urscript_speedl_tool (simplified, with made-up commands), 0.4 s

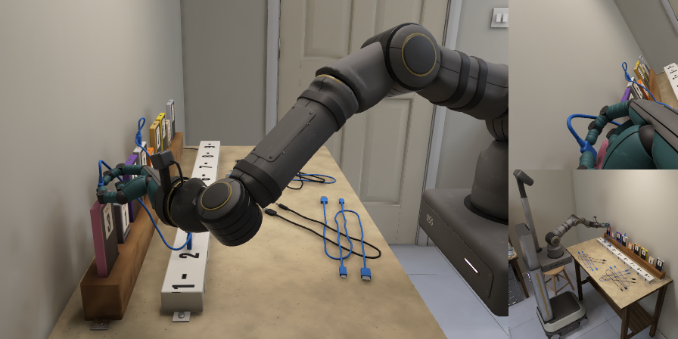R -215 246 618, -98 18 0, -1 -6 100, 2, tips 15 28 91, 20 47 92, 6 38 53. Base. Camera 1243, 0 33 95, 100 -1 0

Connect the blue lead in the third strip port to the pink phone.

speedl(in_tool([-0.006, 0.004, 0.002, 0.01, -0.13, 0.00]), a=5)
rq_move(255)
set_thumb([0.003, 0.018, -0.015])
set_index([0.004, -0.015, -0.015])
set_middle([0.000, 0.000, 0.000])
set_base([0.000, 0.000, 0.000])
